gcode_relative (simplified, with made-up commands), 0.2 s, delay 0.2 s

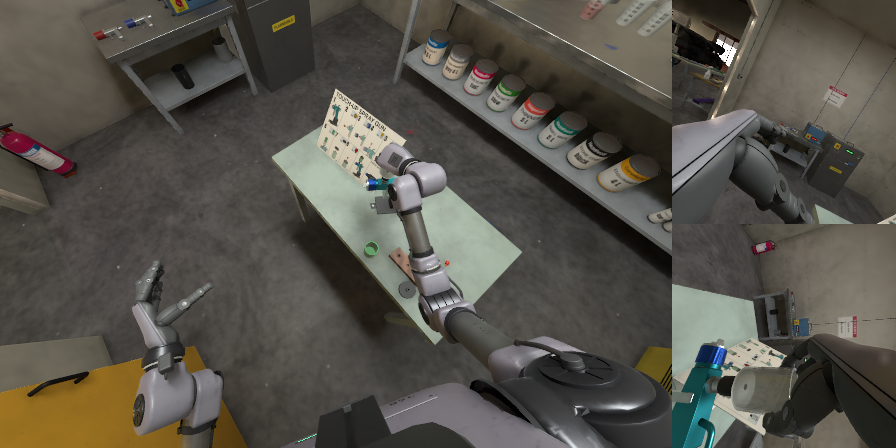R 600 -336 336, 51 -47 -72, 73 68 8, 36, tips 16 11 124, 23 79 126, 5 45 63, -12 43 56, -28 40 51. L 383 286 452, 78 -52 -36, -61 -76 -22, 96, tips 15 12 123, 26 -105 124, 5 -106 125, -16 -106 122, -40 -102 103. Base. Head -18 69. Camera 213 -17 958, 34 -11 -93, -31 -95 0

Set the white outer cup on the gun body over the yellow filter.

T1 G91 G1 X-0.8 Y0.1 Z-1.0 A0.0 B0.0 C0.0 S20.9
T1 M100 (thumb) -1.0 -0.2 0.2
